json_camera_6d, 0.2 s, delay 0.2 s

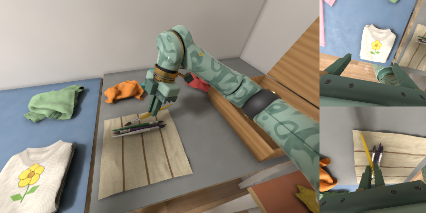R -23 15 427, -29 79 55, 54 60 -58, 9. L -359 57 192, 0 70 72, 97 -18 17, 110. Base. Head -14 46. Camera 383, 0 -70 -72
{"right": {"position": [-0.023, 0.015, 0.427], "rotation": [0.789, -0.130, 0.601, 0.545, 0.602, -0.584], "gripper": 0.009}, "left": {"position": [-0.359, 0.057, 0.192], "rotation": [-0.250, -0.694, 0.675, 0.968, -0.179, 0.174], "gripper": 0.110}, "base": [0.000, 0.000, 0.000], "head": [-0.251, 0.798]}

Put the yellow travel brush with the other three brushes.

{"right": {"position": [-0.052, 0.036, 0.427], "rotation": [0.895, 0.025, 0.445, 0.311, 0.681, -0.664], "gripper": 0.007}, "left": {"position": [-0.359, 0.057, 0.192], "rotation": [-0.250, -0.695, 0.675, 0.968, -0.179, 0.174], "gripper": 0.110}, "base": [0.000, 0.000, 0.000], "head": [-0.248, 0.799]}
